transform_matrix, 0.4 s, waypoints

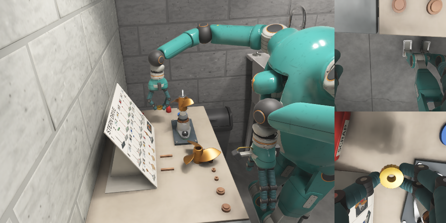R 546 -250 895, 1 1 -100, -98 -18 -1, 22, tips 0 -20 145, 12 20 146, -12 19 147. L 276 307 907, 0 0 -100, 0 -100 0, 126, tips 0 75 145, 12 -74 147, -12 -74 147. Base. Camera 535 842 1453, -2 -88 -47, -100 5 -5
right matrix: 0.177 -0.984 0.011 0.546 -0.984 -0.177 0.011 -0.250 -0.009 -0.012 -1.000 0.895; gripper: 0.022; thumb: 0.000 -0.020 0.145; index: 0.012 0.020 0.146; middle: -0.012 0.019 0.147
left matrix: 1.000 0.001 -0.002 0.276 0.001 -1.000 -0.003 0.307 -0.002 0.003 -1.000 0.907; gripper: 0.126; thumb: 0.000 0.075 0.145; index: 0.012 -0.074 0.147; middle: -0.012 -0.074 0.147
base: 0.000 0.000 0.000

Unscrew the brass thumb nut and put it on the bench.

right matrix: 0.024 -1.000 0.009 0.546 -1.000 -0.024 0.010 -0.250 -0.009 -0.009 -1.000 0.823; gripper: 0.008; thumb: 0.000 0.000 0.136; index: 0.012 0.004 0.140; middle: -0.012 0.002 0.140
left matrix: 1.000 0.000 0.000 0.276 0.000 -1.000 -0.001 0.307 0.000 0.001 -1.000 0.906
base: 0.001 -0.001 0.001
